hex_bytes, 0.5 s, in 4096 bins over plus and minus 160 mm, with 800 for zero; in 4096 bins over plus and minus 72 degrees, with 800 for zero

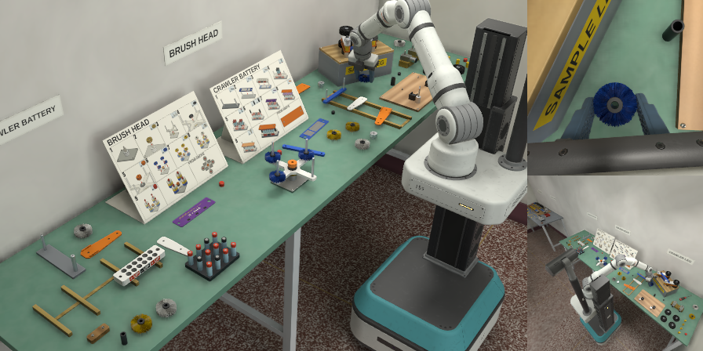R 410 1187 2363, 18 94 29, 85 0 -52, 51. Base. Camera 1239, 0 58 82, 100 0 0

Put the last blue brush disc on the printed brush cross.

7618833008198007C6931800800800
